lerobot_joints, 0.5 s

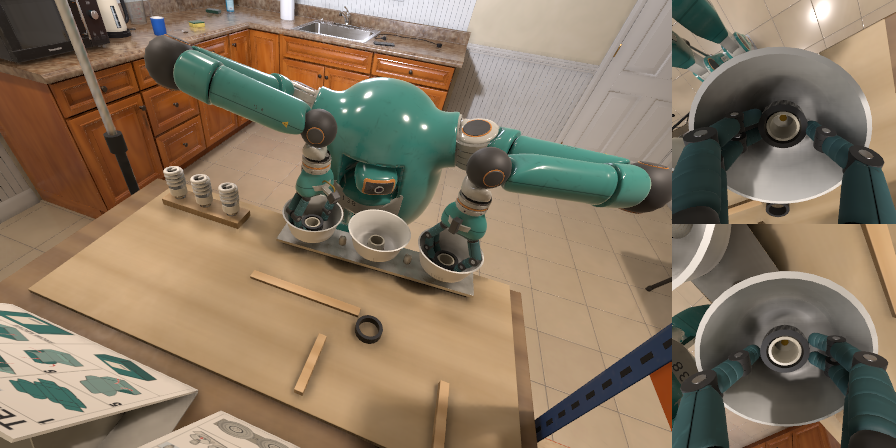R joints 132 64 -90 137 109 -74 134, 314 -100 959, 0 0 -100, 80 -60 0, 53, tips 0 -35 146, 12 35 146, -12 35 146. L joints 97 86 -56 140 -73 92 135, 328 219 958, -1 1 -100, 56 83 0, 45, tips 0 31 145, 12 -32 146, -12 -31 146. Torso joints 417. Base. Camera 878 64 1462, -74 -14 -65, -26 96 9
{"right_j1.pos": 131.8, "right_j2.pos": 63.9, "right_j3.pos": -89.7, "right_j4.pos": 137.3, "right_j5.pos": 109.0, "right_j6.pos": -74.2, "right_j7.pos": 134.0, "right_grip.pos": 42, "right_thumb_x.pos": 0.0, "right_thumb_y.pos": -35.1, "right_thumb_z.pos": 145.5, "right_index_x.pos": 11.5, "right_index_y.pos": 34.5, "right_index_z.pos": 146.4, "right_middle_x.pos": -11.5, "right_middle_y.pos": 34.9, "right_middle_z.pos": 146.1, "left_j1.pos": 96.9, "left_j2.pos": 85.5, "left_j3.pos": -55.8, "left_j4.pos": 140.4, "left_j5.pos": -73.4, "left_j6.pos": 92.2, "left_j7.pos": 135.1, "left_grip.pos": 36, "left_thumb_x.pos": 0.0, "left_thumb_y.pos": 31.3, "left_thumb_z.pos": 145.2, "left_index_x.pos": 11.5, "left_index_y.pos": -31.5, "left_index_z.pos": 146.2, "left_middle_x.pos": -11.5, "left_middle_y.pos": -30.6, "left_middle_z.pos": 146.3, "t1.pos": 417.2, "forward.pos": 0.0, "left.pos": 0.0, "turn_left.pos": 0.0}

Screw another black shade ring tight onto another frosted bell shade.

{"right_j1.pos": 125.8, "right_j2.pos": 63.9, "right_j3.pos": -82.9, "right_j4.pos": 137.3, "right_j5.pos": 107.7, "right_j6.pos": -78.7, "right_j7.pos": 67.5, "right_grip.pos": 44, "right_thumb_x.pos": 0.0, "right_thumb_y.pos": -36.9, "right_thumb_z.pos": 145.5, "right_index_x.pos": 11.5, "right_index_y.pos": 35.1, "right_index_z.pos": 146.4, "right_middle_x.pos": -11.5, "right_middle_y.pos": 36.0, "right_middle_z.pos": 146.1, "left_j1.pos": 93.9, "left_j2.pos": 84.0, "left_j3.pos": -52.0, "left_j4.pos": 140.2, "left_j5.pos": -73.8, "left_j6.pos": 94.1, "left_j7.pos": 68.1, "left_grip.pos": 24, "left_thumb_x.pos": 0.0, "left_thumb_y.pos": 18.9, "left_thumb_z.pos": 142.1, "left_index_x.pos": 11.5, "left_index_y.pos": -20.2, "left_index_z.pos": 144.4, "left_middle_x.pos": -11.5, "left_middle_y.pos": -20.3, "left_middle_z.pos": 144.4, "t1.pos": 417.2, "forward.pos": -0.1, "left.pos": 0.0, "turn_left.pos": 0.0}
